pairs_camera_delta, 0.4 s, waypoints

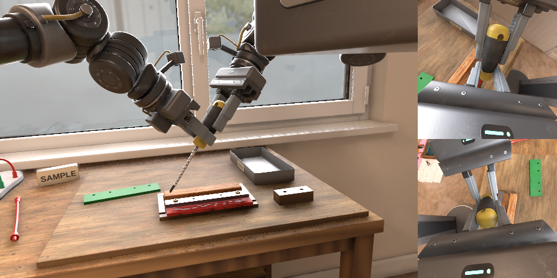R 9 -32 597, -50 85 -17, -55 -16 82, 33. L -10 -4 590, 63 56 53, 55 16 -82, 28. Camera 1048, -5 -97 -23

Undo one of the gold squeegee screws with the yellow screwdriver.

R: position x=+0 y=+0 z=+0 rotation rx=+0.0 ry=-0.1 rz=+0.1 grip=-32 | L: position x=+0 y=+0 z=+0 rotation rx=+0.1 ry=+0.1 rz=+0.0 grip=+29
